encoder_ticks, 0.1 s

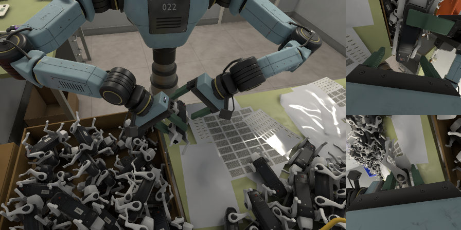R joints 76 42 -83 108 -94 45 -103, 467 -33 157, 22 68 -70, -15 -68 -72, 37. L joints 71 35 -75 103 -72 65 -138, 393 3 169, -22 -67 -70, -22 -67 71, 94. Torso joints 219. Camera 798 -122 634, -62 14 -77, 18 98 3
2907,2529,1099,3281,975,2557,872,37,2860,2446,1195,3221,1232,2784,477,94,219

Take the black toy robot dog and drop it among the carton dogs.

2921,2541,1090,3304,931,2576,932,0,2887,2485,1231,3214,1283,2839,453,94,219
